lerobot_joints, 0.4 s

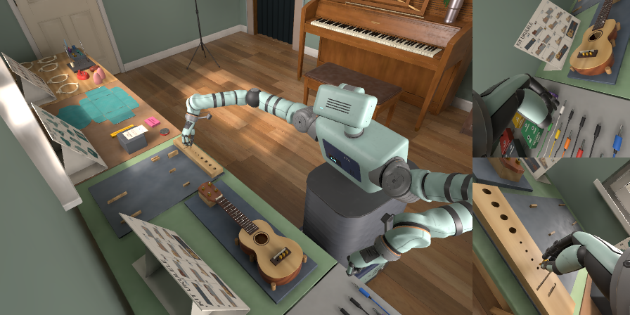R joints 35 90 -8 63 135 -77 -23, 558 -591 75, 0 0 -100, 92 40 0, 2, tips 13 32 105, 20 46 105, 5 48 105. L joints 61 131 -36 124 135 -51 17, 472 353 202, 0 0 -100, -94 35 1, 0, tips 18 -37 68, 15 -41 105, 5 -37 62. Torso joints 90. Base. Camera 920 565 1003, -35 -66 -66, -85 52 -7
{"right_j1.pos": 34.6, "right_j2.pos": 90.3, "right_j3.pos": -8.5, "right_j4.pos": 63.3, "right_j5.pos": 135.1, "right_j6.pos": -77.5, "right_j7.pos": -23.1, "right_grip.pos": 3, "right_thumb_x.pos": 13.0, "right_thumb_y.pos": 32.3, "right_thumb_z.pos": 104.7, "right_index_x.pos": 20.4, "right_index_y.pos": 46.3, "right_index_z.pos": 105.1, "right_middle_x.pos": 4.7, "right_middle_y.pos": 47.7, "right_middle_z.pos": 105.3, "left_j1.pos": 60.9, "left_j2.pos": 131.0, "left_j3.pos": -35.5, "left_j4.pos": 123.7, "left_j5.pos": 135.4, "left_j6.pos": -50.7, "left_j7.pos": 16.7, "left_grip.pos": 0, "left_thumb_x.pos": 17.8, "left_thumb_y.pos": -37.4, "left_thumb_z.pos": 67.7, "left_index_x.pos": 14.8, "left_index_y.pos": -40.8, "left_index_z.pos": 104.8, "left_middle_x.pos": 5.3, "left_middle_y.pos": -36.9, "left_middle_z.pos": 62.2, "t1.pos": 90.0, "forward.pos": 0.0, "left.pos": 0.0, "turn_left.pos": 0.0}

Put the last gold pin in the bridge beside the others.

{"right_j1.pos": 32.4, "right_j2.pos": 97.0, "right_j3.pos": -6.3, "right_j4.pos": 78.2, "right_j5.pos": 136.2, "right_j6.pos": -75.3, "right_j7.pos": -13.5, "right_grip.pos": 0, "right_thumb_x.pos": 13.0, "right_thumb_y.pos": 39.3, "right_thumb_z.pos": 102.7, "right_index_x.pos": 19.7, "right_index_y.pos": 43.9, "right_index_z.pos": 104.2, "right_middle_x.pos": 4.7, "right_middle_y.pos": 43.7, "right_middle_z.pos": 103.3, "left_j1.pos": 60.8, "left_j2.pos": 130.9, "left_j3.pos": -35.5, "left_j4.pos": 123.7, "left_j5.pos": 135.3, "left_j6.pos": -50.7, "left_j7.pos": 16.7, "left_grip.pos": 0, "left_thumb_x.pos": 18.6, "left_thumb_y.pos": -37.1, "left_thumb_z.pos": 68.0, "left_index_x.pos": 14.3, "left_index_y.pos": -40.9, "left_index_z.pos": 105.1, "left_middle_x.pos": 5.2, "left_middle_y.pos": -36.9, "left_middle_z.pos": 62.1, "t1.pos": 90.0, "forward.pos": 0.1, "left.pos": 0.0, "turn_left.pos": 0.0}
